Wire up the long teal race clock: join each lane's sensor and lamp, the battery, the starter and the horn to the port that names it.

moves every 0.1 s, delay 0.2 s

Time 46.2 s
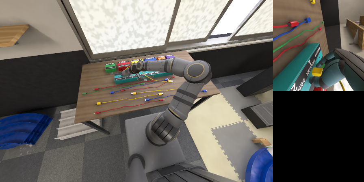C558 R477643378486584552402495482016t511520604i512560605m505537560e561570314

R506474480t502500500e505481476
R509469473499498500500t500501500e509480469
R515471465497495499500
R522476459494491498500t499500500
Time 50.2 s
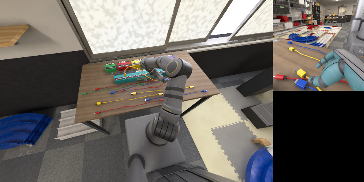C558 R558646369569570520528500404016t512520605i512559605m505537562e546575324

R507501507500520500500e492519511
R508503506500519500500e494520511
R511506505500516500500e495519509
R513508504501514500500
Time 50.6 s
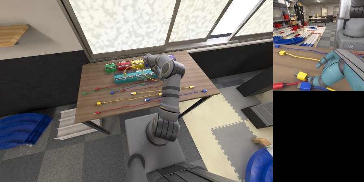C558 R560646371572570502503500400016t512520605i512559605m505537562e543580328

R516511503501510499500
R518513502
R517512501500503500500
R514510500
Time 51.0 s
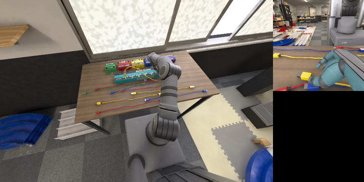C558 R564649371571569491487500401016t512520605i512559605m505537562e542587331

R508506495
R503503490
R500501487
R499501489
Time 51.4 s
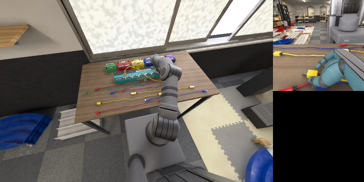C558 R568652371571570490486500401016t512520605i512559605m505537562e544590332

R499504494
R500507499
R500507501
hold
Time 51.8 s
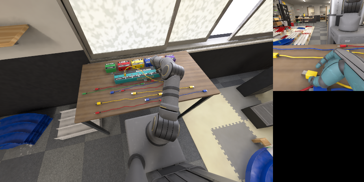C558 R568653368571569490486500401016t512520605i512559605m505537562e545586330

hold
Rt499503500i500498500
Rt499505500i500496500
Rt499505500
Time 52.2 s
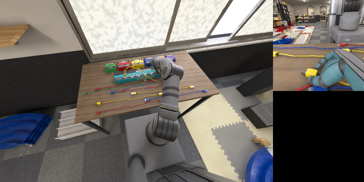C558 R568654368571569490486500401015t513520605i513559605m505537562e545587331

Rt499505500i500496500
Rt499505500i500496500
Rt499505500i500495500
Rt499506500i500495500
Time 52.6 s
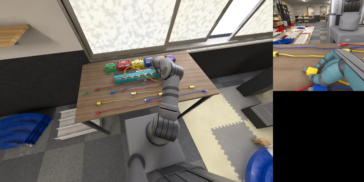C558 R568654368571569490486500401009t514525605i513556605m505537562e545587331

Rt499506500i500494500
Rt499505498i500495498
Rt500510496i502489496m500500498
Rt501516493i503484494m500500497
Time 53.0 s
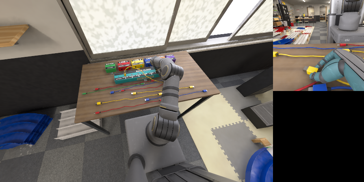C558 R568654368571569490486500401005t514528606i513554606m505537562e545587331

Rt501517493
R501498500t500517494i502484495m500500497
R500488500t500516494i502484494
R500476500t500513495i501486495m500500497
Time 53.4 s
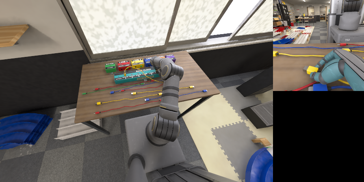C558 R568655368571570490486500401003t514530604i514553605m505537559e545587331

R500467500t500508497i500491497
R500466500t500507498i500493498m500500497
R500475500
Rm500500498
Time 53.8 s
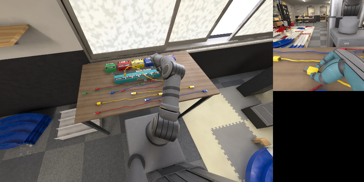C558 R568647368571570490486500401004t513529604i513552605m506537556e545584329

Rt501508498m500501499
R501499500
hold
hold
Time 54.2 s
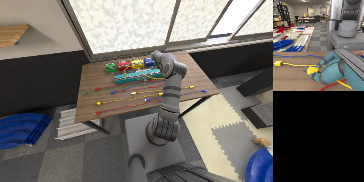C558 R568642368571570490486500401004t513528605i513553605m506537554e544581328

hold
hold
hold
hold
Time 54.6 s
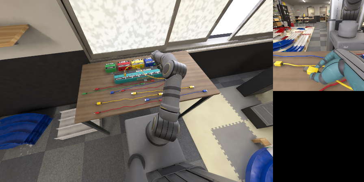C558 R568642368571570490486500401004t514529605i513553605m506538554e544581328

hold
R495496486501504505500
R489492471502509511500
R481487454504516518500
R475485444505520522500t501510497i502491497m500500499
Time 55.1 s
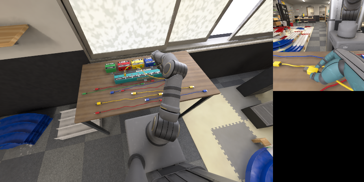C558 R567642366569571489484500401004t514529605i513553605m506538554e545580327

R470483441507523525500t501511497i502489497
R467483443509525526500t501513496i502488496
R464482451512525527500t501514495i502486495
R462483461514526526500t501516494i502485494
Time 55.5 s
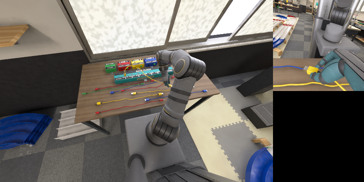C558 R558638348546587482463501407004t514529605i513553605m506538553e550565315

R458483474516526525500i502484494
R456484487517526524500
R452484502518525523500
R450484514520525521500
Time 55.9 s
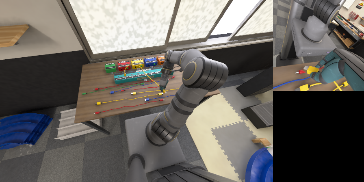C558 R544632335514598489437501422003t514529604i513552605m506538553e548551296

R448484527521524519500
R447485536522524517500
R447487545522523515500
R448488550522521513500
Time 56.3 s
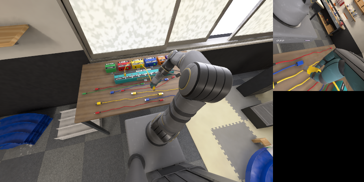C558 R526627341491599512418499443003t514529604i513552605m506538553e540546285

R450489553521519511500
R454490556520518509500
R459493557516515507500
R466497559512511505500e521510530
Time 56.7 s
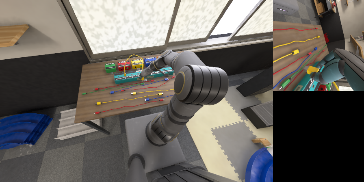C558 R509623358484591538407498464003t514529604i513552605m506538553e536545282

R473501559508507503500
R479504560506504502500
R483506560
R484508559
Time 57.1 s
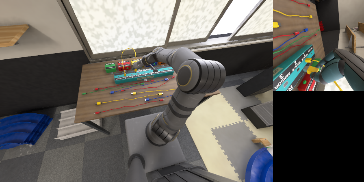C558 R498622378485584552403498476003t514529604i513552605m506538553e541548291

R481509556502501501500
R476509551503501501500
R468510543504501501500
R461511536506501501500
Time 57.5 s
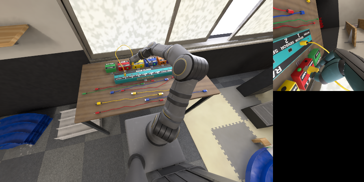C558 R492625397485583553403497477003t514529604i513552605m506538553e545557308

R456512528507501501500
R454513522508500502500
R457514515508500502500
R462515510508500502500
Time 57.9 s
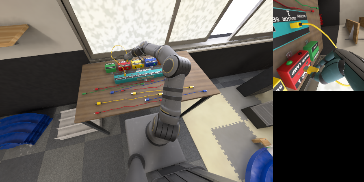C558 R479629409484580558403497477003t514529604i513552605m506538553e540567320

R471513505507501502500
R479511502506501502500
R488507501504500501500t500513495i502486495
R495503500t500508497i501491497
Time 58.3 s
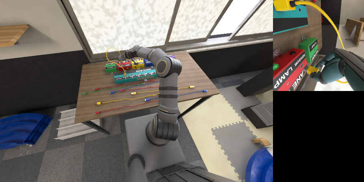C558 R467633413483574565403497477003t514529604i513552605m506538553e535572325

R499500500501500500500t500507498i501493498
hold
hold
hold
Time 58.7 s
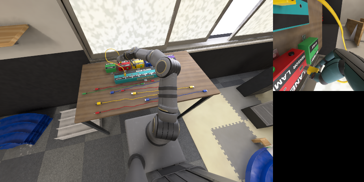C558 R465635413482572567403497477004t514528605i513552605m506538553e534574326

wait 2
R500500500501500500500
R500503500503499501500
R500505499506499501500t500507498i501494498m500500501
R500505500
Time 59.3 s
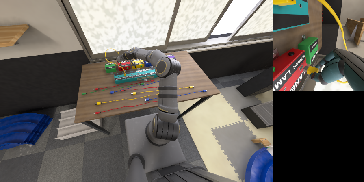C558 R465635413483572567403497477005t513528605i513552605m506538553e534574325

R500504499m500500502
R500503500i501494499
R501504500
R500504500
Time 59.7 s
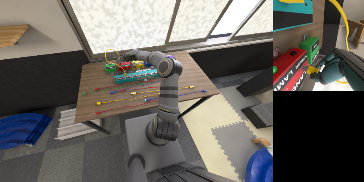C558 R464636413481568570403498476005t513528605i513553605m506538554e537575326

R500505500t501506498
hold
hold
Ri501493498m500499500
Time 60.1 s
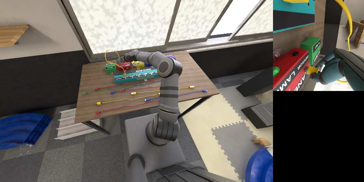C558 R464638413481568571403498476004t513529604i513553606m506538555e537576327

Rt501507498i501492497
Rt501509498i501491497m500500499
R501501500499499500500t502511497i502489497
R500500501493499498500t502512496i502488496m500501498
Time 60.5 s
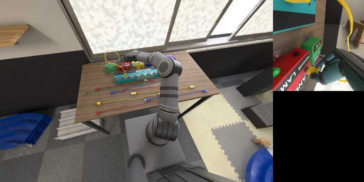C558 R464638413481568571403498476004t513529604i513553605m506537555e537576327

R500499502487499497500t502512496
R499498503482500495500
R500499503480500495500
R500499502485500496500
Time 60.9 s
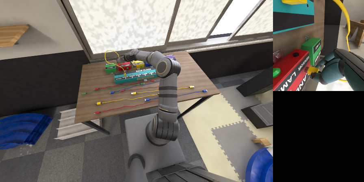C558 R464638413482573566403498476004t513529604i513553605m506538553e534576327

hold
hold
hold
hold
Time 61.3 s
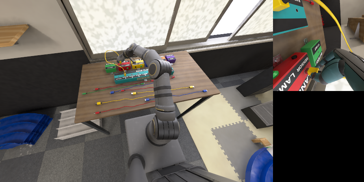C558 R464638413485584552403498476004t513529604i513553605m506538553e527579328

R501500500501501501500t504521492i504479492m500500501
R502500499501503503500t506531484i507469484
R503502499501503504500t506534481i507467481
R503504500i506467480
